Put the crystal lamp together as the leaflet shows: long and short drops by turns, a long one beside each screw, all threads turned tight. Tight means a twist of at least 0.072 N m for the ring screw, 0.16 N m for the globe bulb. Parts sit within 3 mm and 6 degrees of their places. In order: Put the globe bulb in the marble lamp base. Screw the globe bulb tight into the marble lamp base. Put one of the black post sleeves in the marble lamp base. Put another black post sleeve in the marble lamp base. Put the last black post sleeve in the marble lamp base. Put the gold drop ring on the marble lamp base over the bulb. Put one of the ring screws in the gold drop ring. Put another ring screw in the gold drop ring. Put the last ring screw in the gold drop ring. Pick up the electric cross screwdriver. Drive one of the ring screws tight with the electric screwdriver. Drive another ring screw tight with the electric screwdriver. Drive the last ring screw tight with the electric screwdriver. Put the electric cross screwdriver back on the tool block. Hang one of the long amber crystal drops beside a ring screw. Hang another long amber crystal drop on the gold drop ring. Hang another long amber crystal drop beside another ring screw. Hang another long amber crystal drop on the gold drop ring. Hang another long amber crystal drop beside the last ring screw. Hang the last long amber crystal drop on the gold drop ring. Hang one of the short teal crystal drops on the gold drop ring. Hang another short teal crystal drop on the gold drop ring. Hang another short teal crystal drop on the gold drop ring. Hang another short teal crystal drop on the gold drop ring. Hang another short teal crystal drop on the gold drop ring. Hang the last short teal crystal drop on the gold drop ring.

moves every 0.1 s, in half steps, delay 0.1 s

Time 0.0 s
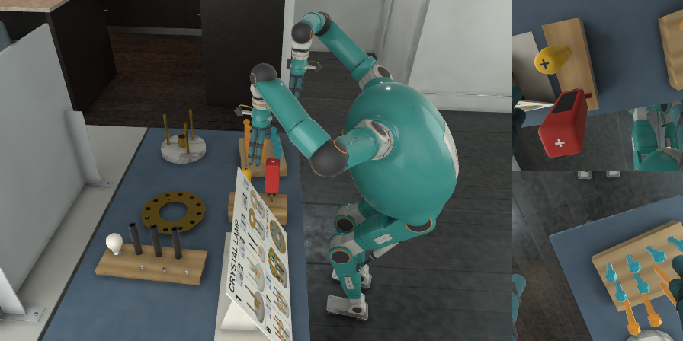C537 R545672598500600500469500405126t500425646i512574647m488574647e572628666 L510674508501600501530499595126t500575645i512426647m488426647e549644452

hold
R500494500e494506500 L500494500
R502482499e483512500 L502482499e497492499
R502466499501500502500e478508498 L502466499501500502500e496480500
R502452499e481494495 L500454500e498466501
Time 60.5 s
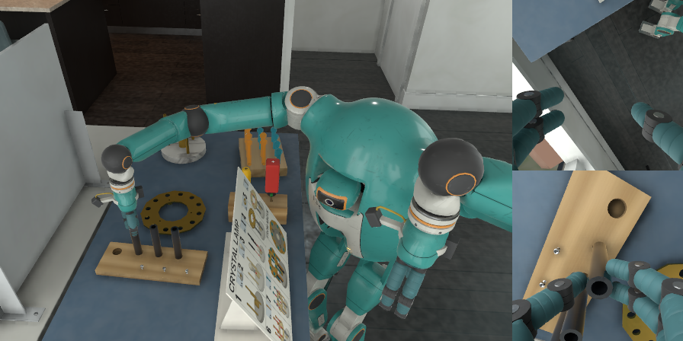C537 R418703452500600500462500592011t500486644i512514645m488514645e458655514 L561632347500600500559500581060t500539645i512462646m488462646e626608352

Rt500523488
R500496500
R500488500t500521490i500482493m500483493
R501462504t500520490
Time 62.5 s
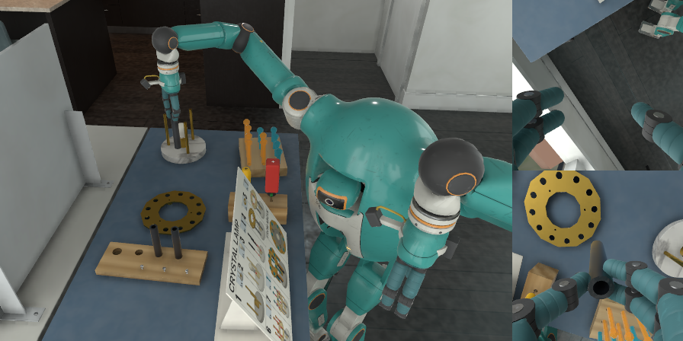C537 R443653532500600500462500592010t500486644i512513646m488513646e499610579 L561632347500600500559500581060t500539645i512462646m488462646e627608352

R515464621e575474526
R513464622e562486520
R511464623e552490516
R509468624e539492512
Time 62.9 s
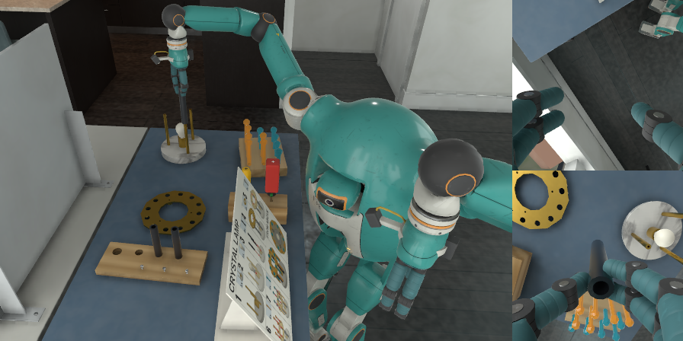C537 R446646559500600499462501592010t500486644i512513646m488513646e513606583 L561632347500600500559500581060t500539645i512462646m488462646e626608352

R506478623e527496508
R503494624e517502506
R500512623
R497532622
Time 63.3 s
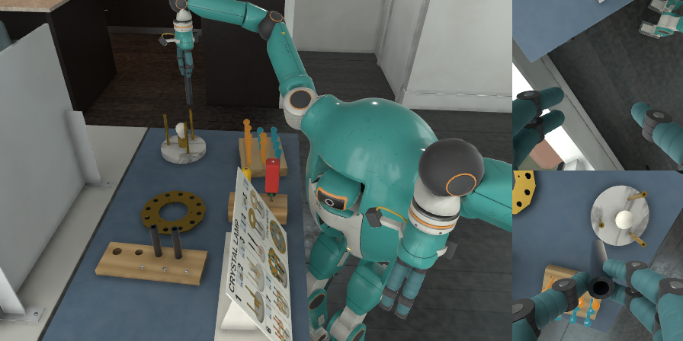C537 R446644586500600499462501592010t500486644i512513646m488513646e518606585 L561632347500600500559500581060t500539645i512462646m488462646e626608352

R496548614
R495562590
R496570553
R496558523
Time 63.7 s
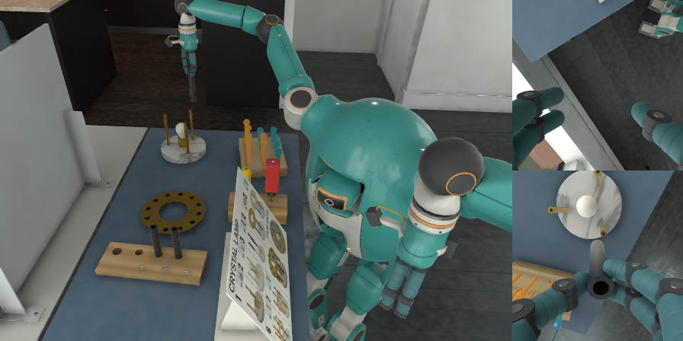C537 R446657606500600499462501592010t500486644i512513646m488513646e517609587 L561632347500600500559500581060t500539645i512462646m488462646e626608352

R500526504
R500506500502500499500
hold
hold
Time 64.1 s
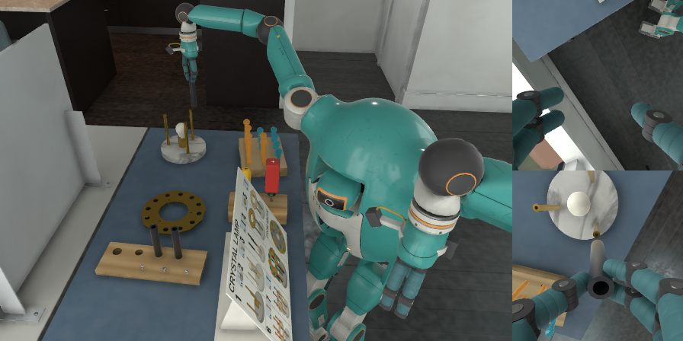C537 R446661607500600500462500592010t500486644i512513646m488513646e517610587 L561632347500600500559500581060t500539645i512462646m488462646e626608352

R490500491503500501500
R481502486504500500500
R481506486504500500500
R487508490
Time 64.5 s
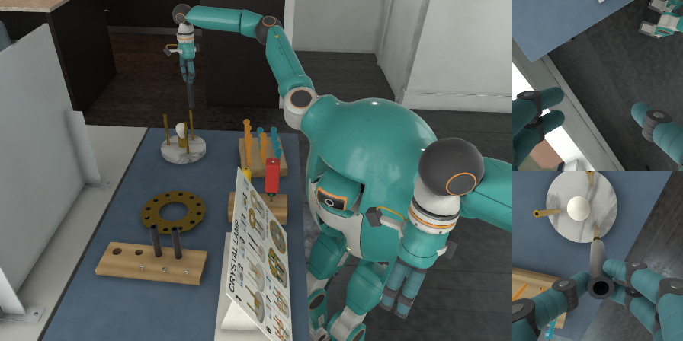C537 R443661604500600502462498592010t500486644i512513646m488513646e515610586 L561632347500600500559500581060t500539645i512462646m488462646e626608352

hold
hold
R500500500
hold
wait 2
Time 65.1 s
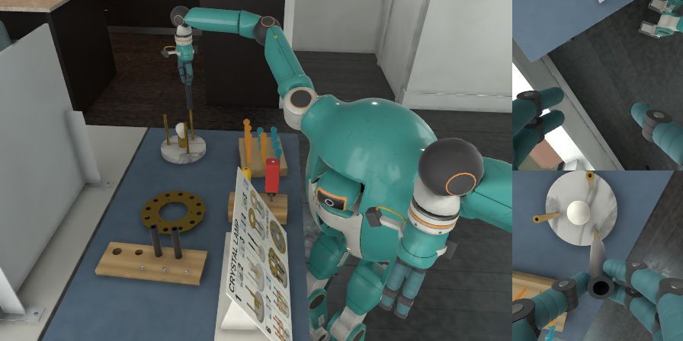C537 R442662604500600502462498592010t500486644i512513646m488513646e514610586 L561632347500600500559500581060t500539645i512462646m488462646e626608352

R500502500
R500506500
R500508500
R500508500
R500508500
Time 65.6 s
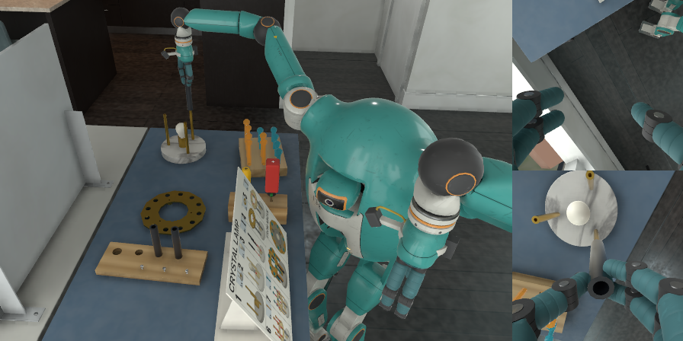C537 R442664604500600502462498592010t500486644i512513646m488513646e514610586 L561632347500600500559500581060t500539645i512462646m488462646e626608352

hold
hold
hold
R500524500t500512495i500490496m500490496
R500552500t500509497i500492497m500492497
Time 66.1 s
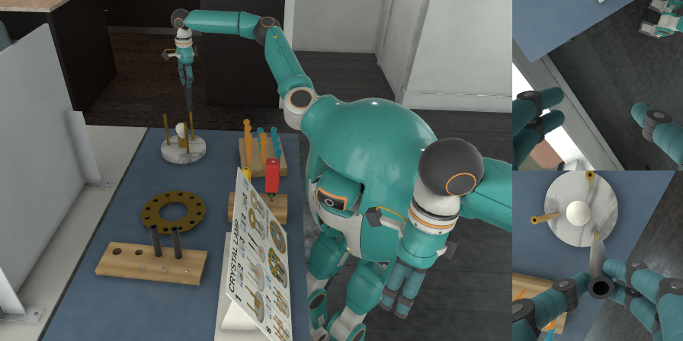C537 R442665604499600502462498592010t500486644i512513646m488513646e514611587 L561632347500600500559500581060t500539645i512462646m488462646e626608352

R500576500t500507497i500493497m500493497
R501590502t500506498i500494498m500494498
R502596499m500495498
R502592499t500505498i500495498e490520506
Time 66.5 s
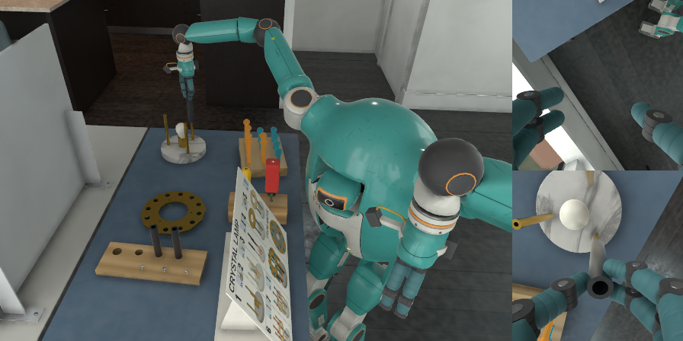C537 R442683604500600502462498593011t500485645i512513646m488513646e513613587 L561632347500600500559500581060t500539645i512462646m488462646e626608352

R500574500m500496498
R500552500i500496498
R502528499i500496499m500496499
Rt500504499
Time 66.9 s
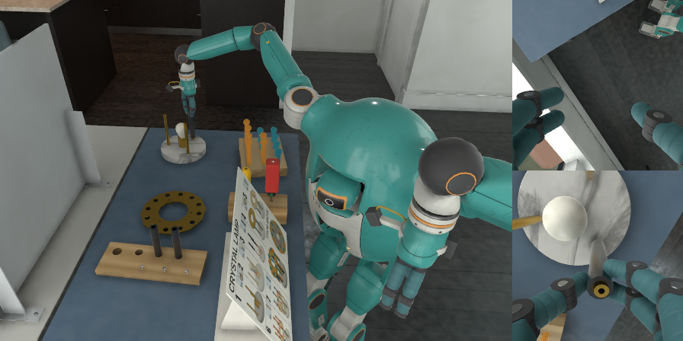C537 R442697604500600502462498593012t500485645i512514646m488513646e511616588 L561632347500600500559500581060t500539645i512462646m488462646e626608352

hold
hold
R500498500t500503499i500496499m500497499
Rt500501500i500499500m500499500
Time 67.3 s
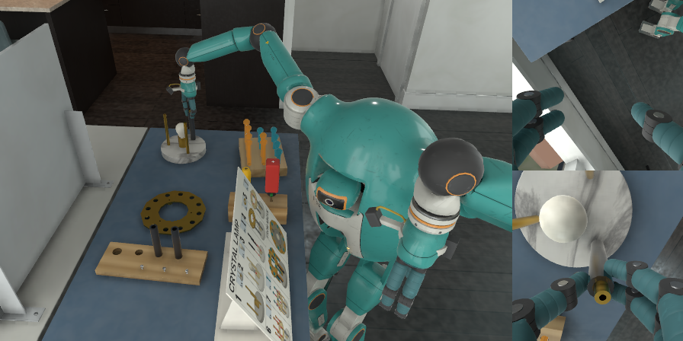C537 R442698604500600502462498593012t500485645i512514646m488514646e511616588 L561632347500600500559500581060t500539645i512462646m488462646e626608352

R500496500t500499500i500501500m500501500
R500488500t500498500i500502500m500502500
R500456500t500497500i500503500m500503500
R499420496t500496500i500504500m500504500
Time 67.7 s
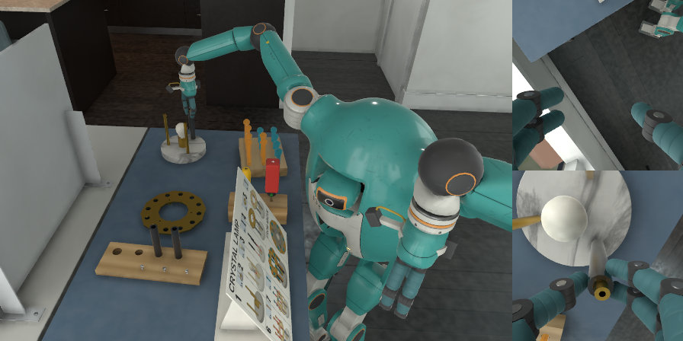C537 R442693604500600502462498593016t500483645i512516647m488516647e512615588 L561632347500600500559500581060t500539645i512462646m488462646e626608352

R498408475500498500500t500494500i500507500m500508500
R498420447t500494500m500506500
R496458415500498500500
R493490391500496500500i500502500m500502500
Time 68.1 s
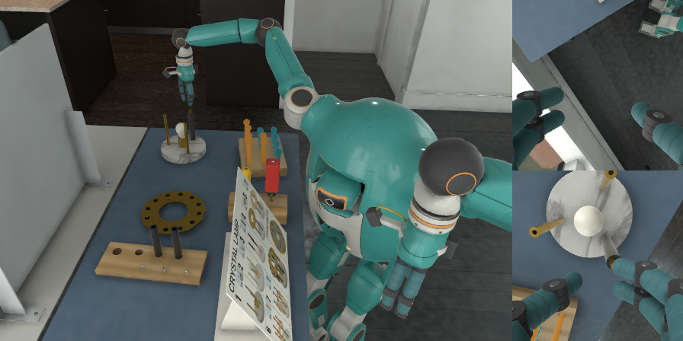C537 R441677593499600503461497592029t500476645i512522647m488523647e516611587 L561632347500600500559500581060t500539645i512462646m488462646e626608352

R491506381499496498500
R493508380497496499500e476506495
R494508379497496499500e469510493
R494506377498496501500e461510488
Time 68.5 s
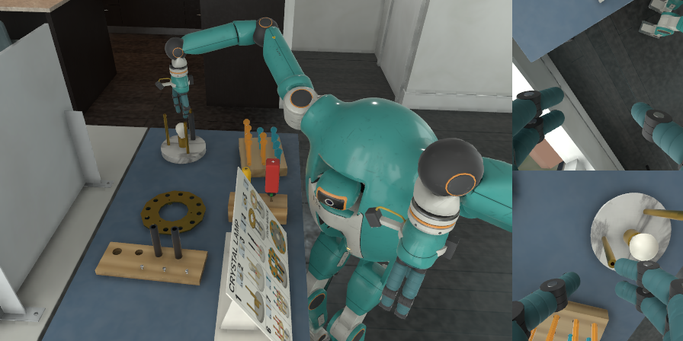C537 R440678567500600502458498591031t500476645i512523647m488523647e511612586 L561632347500600500559500581060t500539645i512462646m488462646e626608352

R493506380498496501500
R492506378497496499500
R493508382497496499500
R495508381
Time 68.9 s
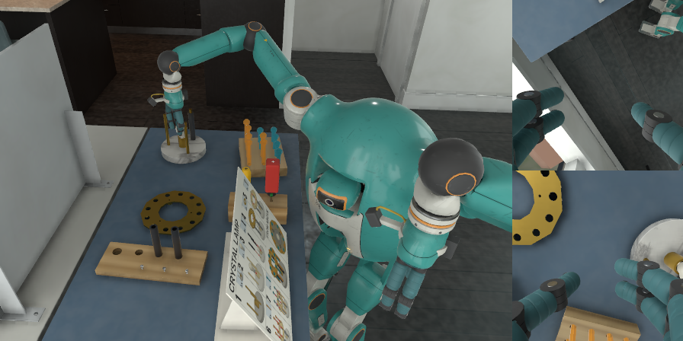C537 R438680540500600502455498589031t500476645i512523647m488523647e499614581 L561632347500600500559500581060t500539645i512462646m488462646e626608352

R494506379498496501500
R493506380
R493506380500496500500
R493506380499496498500
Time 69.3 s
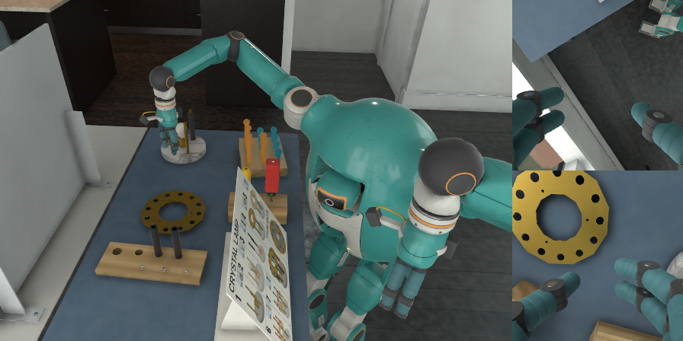C537 R437681514500600502453498588031t500476645i512523647m488523647e483621571 L561632347500600500559500581060t500539645i512462646m488462646e626608352

R494508379497496499500
R494508379498496501500e434526421
R494506379498496501500
R493506382498496501500
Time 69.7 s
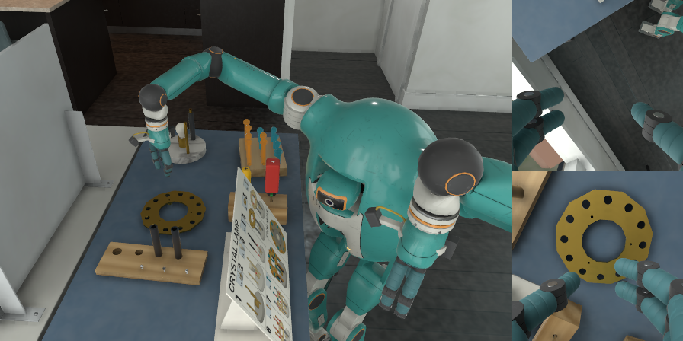C537 R435683487500600501450499587031t500476645i512523647m488524647e468627553 L561632347500600500559500581060t500539645i512462646m488462646e626608352

R494508379498496501500
R493508380498496501500
R493510382500496500500
R494520390500496500500
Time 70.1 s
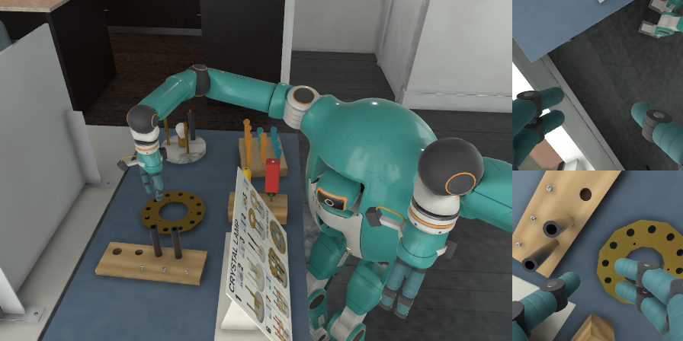C537 R434684461501600500447500585031t500476645i512523647m488524647e459633530 L561632347500600500559500581060t500539645i512462646m488462646e626608352

R498540425
R500554463499498503500e497518471
R500540489
hold
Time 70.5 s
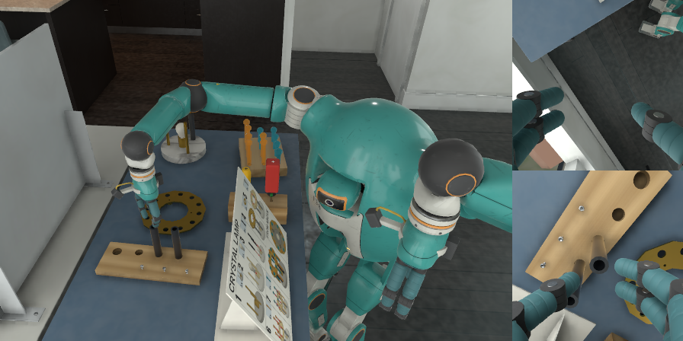C537 R433693450500600501446499584031t500476645i512523647m488523647e458637520 L561631347500600500559500581060t500539645i512462646m488462646e626608352

hold
R498500501
R498504501
R500528500
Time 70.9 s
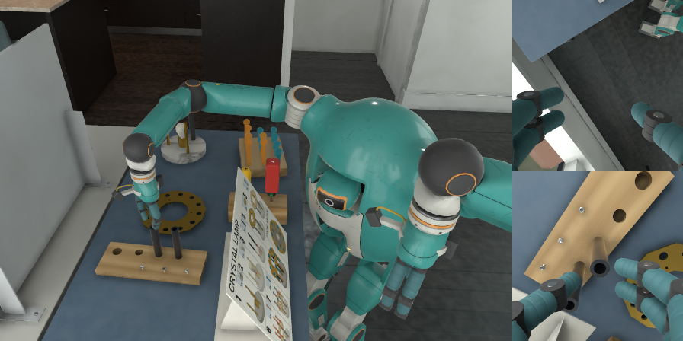C537 R433694450500600500446500584031t500476645i512523647m488523647e458637520 L561632347500600500559500581060t500539645i512462646m488462646e626608352

R503550501
R503548501
R500532500
R500516500
